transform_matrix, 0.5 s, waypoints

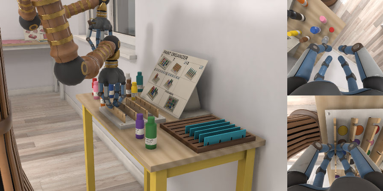R 427 142 880, -1 -3 -100, 75 -67 1, 10, tips 0 -14 177, 14 2 176, 2 15 176, -13 -1 176. L 486 596 1082, -11 -2 -99, -99 6 11, 37, tips 0 28 179, 28 0 179, 0 -28 179, -28 0 179. Base. Camera 20 -1302 1351, 35 90 -27, 93 -36 0
right matrix: 0.666 0.746 -0.014 0.427 0.746 -0.666 -0.029 0.142 -0.031 0.009 -0.999 0.880; gripper: 0.010; thumb: 0.000 -0.014 0.177; index: 0.014 0.002 0.176; middle: 0.002 0.015 0.176; ring: -0.013 -0.001 0.176
left matrix: -0.056 -0.993 -0.107 0.486 -0.998 0.058 -0.015 0.596 0.021 0.106 -0.994 1.082; gripper: 0.037; thumb: 0.000 0.028 0.179; index: 0.028 0.000 0.179; middle: 0.000 -0.028 0.179; ring: -0.028 0.000 0.179
base: 0.000 0.000 0.000

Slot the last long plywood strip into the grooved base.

right matrix: 0.666 0.746 -0.014 0.427 0.745 -0.666 -0.029 0.142 -0.031 0.009 -0.999 0.899; gripper: 0.012; thumb: 0.000 -0.016 0.176; index: 0.016 0.001 0.176; middle: 0.001 0.015 0.176; ring: -0.014 0.000 0.175
left matrix: -0.056 -0.993 -0.108 0.486 -0.998 0.058 -0.015 0.596 0.021 0.107 -0.994 1.082
